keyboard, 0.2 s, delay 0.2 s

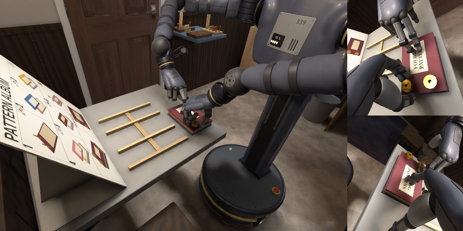R 31 414 626, 1 100 -5, 54 -5 -84, 96, tips 15 -12 123, 24 106 124, 6 107 125, -10 41 66, -21 39 60. L 94 409 491, 1 100 0, 85 -1 -53, 31, tips 15 -24 124, 24 -70 125, 6 -70 125, -10 -40 66, -22 -38 59. Base. Camera 451, 2 61 79, 100 -4 0

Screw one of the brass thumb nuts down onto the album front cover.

L> q20 x1
